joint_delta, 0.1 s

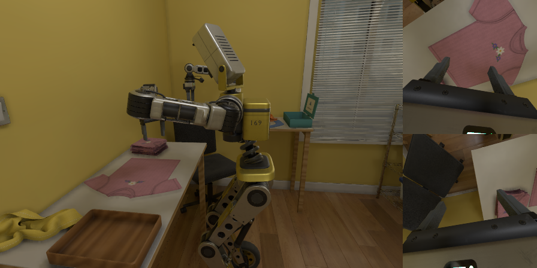R joints 9 114 5 102 116 -98 13, 332 -449 1088, 0 0 -100, 0 100 0, 110. L joints 105 28 -91 105 104 -92 39, 397 67 999, 0 0 -100, 62 79 0, 83. Torso joints 369. Base. Camera -11 1026 1302, 18 -94 -29, -98 -18 -4

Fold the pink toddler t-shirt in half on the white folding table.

L473554492534471504393495 B500500500
